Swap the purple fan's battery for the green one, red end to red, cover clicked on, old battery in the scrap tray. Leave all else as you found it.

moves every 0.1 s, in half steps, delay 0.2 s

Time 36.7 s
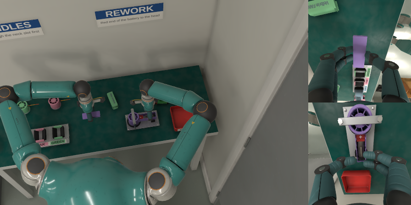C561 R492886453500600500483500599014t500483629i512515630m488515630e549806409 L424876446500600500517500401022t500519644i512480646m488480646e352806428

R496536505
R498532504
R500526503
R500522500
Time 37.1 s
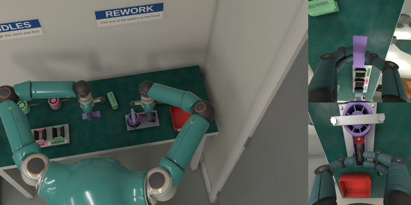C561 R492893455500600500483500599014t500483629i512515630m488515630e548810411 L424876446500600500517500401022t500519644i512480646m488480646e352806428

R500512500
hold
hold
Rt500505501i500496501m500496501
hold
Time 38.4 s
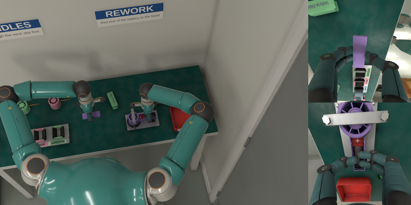C561 R491896455500600500483500599000t500489629i512505630m488506630e547811411 L424877446500600500517500401022t500519644i512480646m488480646e352806428

R502500499t500521483i500484488
R500498500t500522483i500482488m500482488
R500496500i500482487 Lt500464479
R500494500m500482487
R500492500
R500492500
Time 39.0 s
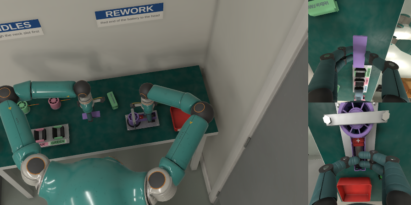C561 R492896455500600500483500599000t500492629i512506631m488506630e547811411 L424876446500600500517500401022t500519644i512480646m488480646e352806428

R500490500
R500490500
R500490500 L500500500
R498490501
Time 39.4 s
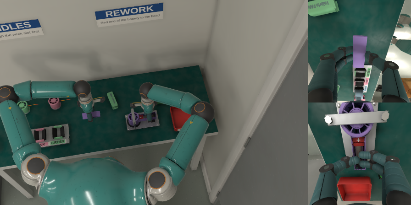C561 R492895454500600500483500599000t500492629i512506631m488506631e548811411 L424876446500600500517500401022t500519644i512480646m488480646e352806428

R498492501
R500492500
R500492500
R500492500
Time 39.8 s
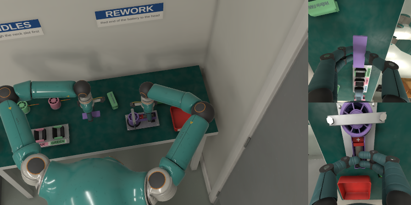C561 R492894455500600500483500599000t500492629i512506631m488506631e548810411 L424876446500600500517500401022t500519644i512480646m488480646e352806428

R500488500
R500488500
R500492500
R500494500
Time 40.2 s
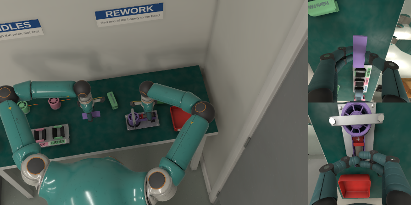C561 R492891455500600500483500599000t500492629i512506631m488506631e548809411 L424876446500600500517500401022t500519644i512480646m488480646e352806428

R500490500
R500488500
R502482499i500481485m500481485e499484498
R504472499
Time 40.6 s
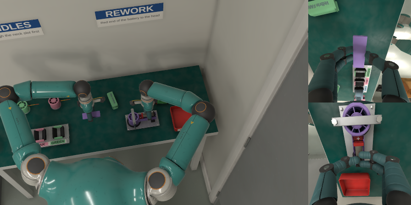C561 R492889455500600500483500599000t500492629i512506631m488506631e548808410 L424876446500600500517500401022t500519644i512480646m488480646e352806428

R520466501
R542468500500502500500
R566480500500504500500
R583492500500506500500
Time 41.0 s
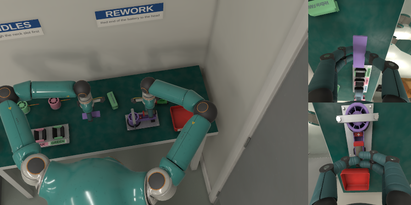C561 R496883455500600500484500599000t500492629i512506631m488506630e551804407 L424876446500600500517500401022t500519644i512480646m488480646e352806428

R593498500499506498500e548494456
R596500501499506498500e543494457
R594500502500506500500e540498459
R593504500500504500500
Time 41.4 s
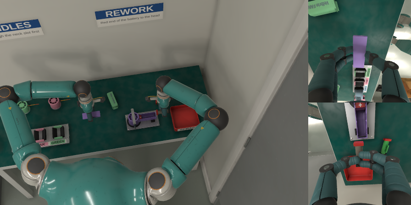C561 R515881455500600500488500599000t500492629i512506631m488506630e561803399 L424876446500600500517500401022t500519644i512480646m488480646e352806428

R579508500502504499500 Lt500465480i500532484
R560522502
R540532501
R523528501
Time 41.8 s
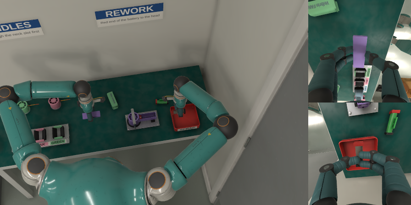C561 R532884455500600500491500600000t500492629i512506631m488506630e568805392 L424876446500600500517500401022t500519644i512480646m488480646e352806428

R512516499
R506508498
R503504500
hold
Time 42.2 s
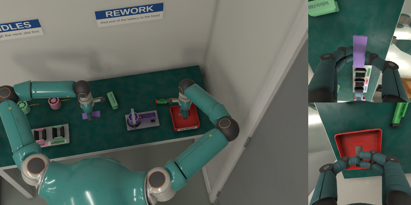C561 R536888455500600500491500600000t500492629i512506631m488506630e569807391 L424876446500600500517500401022t500519644i512480646m488480646e352806429

hold
hold
R500500500
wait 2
R500514500
R500530500
R500540500
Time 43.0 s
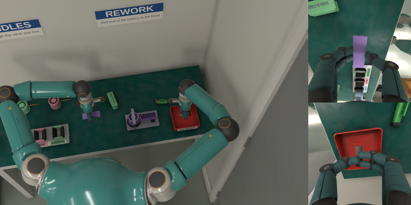C561 R536889455500600500491500600000t500492629i512506631m488506630e569808391 L424876446500600500517500401022t500519644i512480646m488480646e352806429

R500540500
R500536500e494512509
R500528500e496506505
R500514500
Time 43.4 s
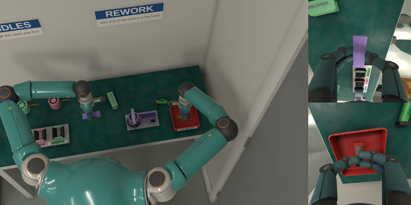C561 R536897455501600500491500600000t500492629i512506631m488506630e568811393 L424876446500600500517500401022t500519644i512480646m488480646e352806428

R500508497
Lt500465481m500532484
hold
Rt500516487i500485489m500485489
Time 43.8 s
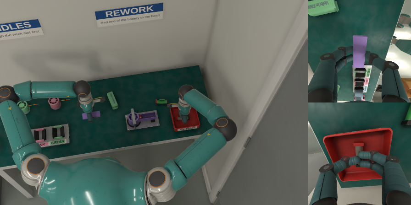C561 R536900455500600500491500600000t500492629i512506630m488506630e568812394 L424876446500600500517500401022t500519644i512480646m488480646e352806428

Rt500506496i500494497m500494497
Rt500499500i500501500m500501500
Rt500498500i500502500m500502500
Rt500497500i500504500m500504500
Rt500496500i500504500m500504500
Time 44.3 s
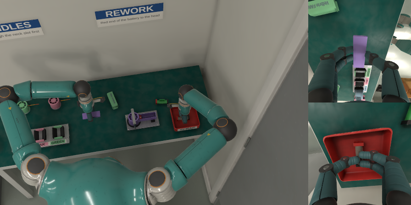C561 R536900455500600500491500600000t500490629i512508631m488508631e568812394 L424876446500600500517500401022t500519644i512480645m488480646e352806428

Rt500492500i500508500m500508500
Rt500495500i500506500m500506500
hold
Ri500501500
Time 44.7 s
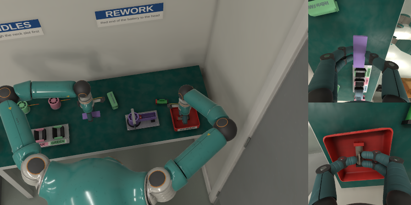C561 R536900455501600500491500600011t500485629i512513631m488513631e568812394 L424876446500600500517500401022t500519644i512480645m488480646e352806428

R500498500
R500484500
R500464500
R498444504
R491434509
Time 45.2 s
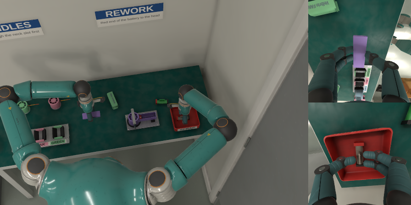C561 R536899455501600500491500600015t500483629i512515631m488516631e568811393 L424876446500600500517500401022t500519644i512480645m488480646e352806428

R472438527498504501500
R452454546498506501500
R436476562500506500500e442494561
R430492567499508498500
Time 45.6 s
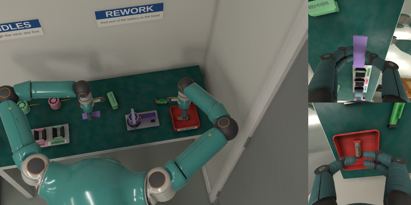C561 R532885459500600500493500600015t500483629i512515631m488516631e564807396 L424876445500600500517500401022t500519644i512480645m488480646e352806428

R428502568500508500500
R435510563500506500500
R451526549502504499500
R464540533
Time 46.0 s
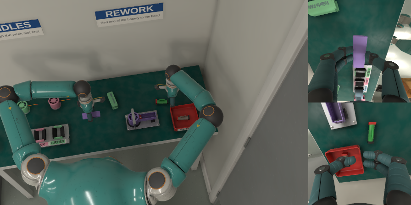C561 R517883473500600499498501600015t500483629i512515631m488516631e549809410 L424876446500600500517500401022t500519644i512480645m488480646e352806428

R479540519
R491526511
R496514505
R497508502
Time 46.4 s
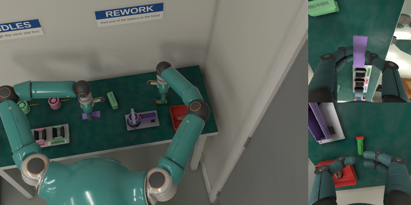C561 R510891480500600500499500600015t500483629i512515631m488516631e543815415 L424876446500600500517500401022t500519644i512480645m488480646e352806428

hold
hold
hold
hold
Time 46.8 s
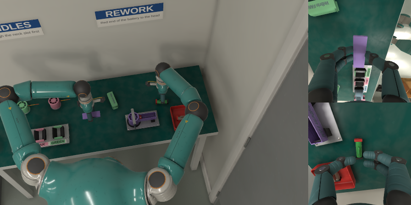C561 R510892480500600500499500600015t500483629i512515631m488516631e542815415 L424876446500600500517500401022t500519644i512480645m488480646e352806428

R500500500
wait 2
R500512500
R499524498
R499530498498502501500
R500530500
R500522500500500500500e495506503
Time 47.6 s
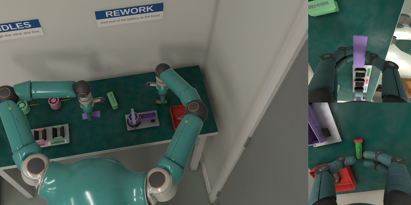C561 R510895480500600500499500600015t500483629i512515631m488516631e542818415 L424876446500600500517500401022t500519644i512480645m488480646e352806428

R500514500
R500508500
R500506500
R500504500
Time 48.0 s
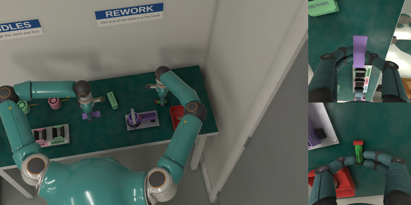C561 R510899480500600500500500600015t500483629i512515631m488516631e541819416 L424876446500600500517500401022t500519644i512480645m488480646e352807429

hold
R500502500
hold
hold
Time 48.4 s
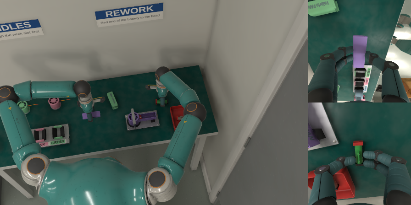C561 R510900480500600500500500600015t500483629i512515631m488516631e541819416 L424876446500600500517500401022t500519644i512480645m488480646e352806428

hold
Rt500505500i500495500m500495500
hold
Rt500505500i500495500m500495500
Rt500504500i500495500m500495500
Ri500495500m500495500
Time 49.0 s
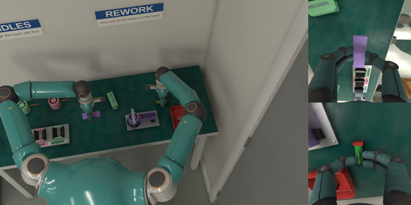C561 R510901480500600500500500600007t500487629i512512631m488512631e541820416 L424876446500600500517500401022t500519644i512480645m488480646e352806428

Rt500503500i500495500m500495500
Rt500499500i500499500m500499500
Rt500508494i500494495m500494495
Rt500516487i500487490m500487490
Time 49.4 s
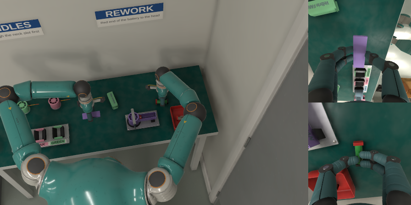C561 R510900480500600500500500600000t500490630i512507631m488507631e541819416 L424876446500600500517500401022t500519644i512480645m488480646e352806428

Rt500521482i500482487m500483487
R499490498t500520483i500483488m500483488
R499474498t500521483i500481488m500482488
R500456500i500481487
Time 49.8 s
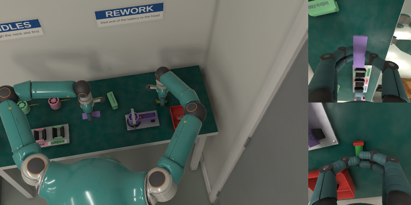C561 R510900480500600500500500600000t500492628i512506630m488506630e541819416 L424876446500600500517500401022t500519644i512480645m488480646e352806429

R500440500t500521482m500481487
R493428490500498503500i500481486
R481422474501494504500e518450484
R468436454499490506500
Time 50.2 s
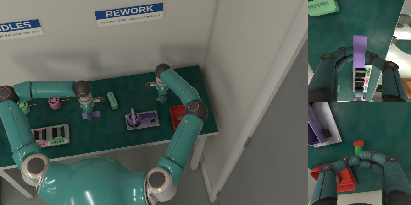C561 R509890480500600500500500600000t500492629i512506631m488506630e543813414 L424876446500600500517500401022t500519644i512480645m488480646e352806428

R455460436497488510500
R451484427496486512500
R450496425499486513500
R455510436500488510500e520492483
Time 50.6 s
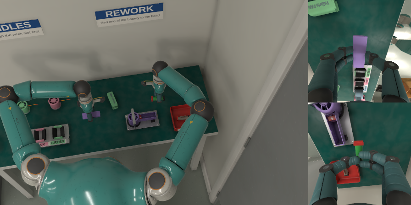C561 R501879468494600499492501600000t500492629i512506631m488506630e550806409 L424876446500600500517500401022t500519644i512480645m488480646e352806428

R468528454499492506500
R479536471498496504500
R488534484
R495518493
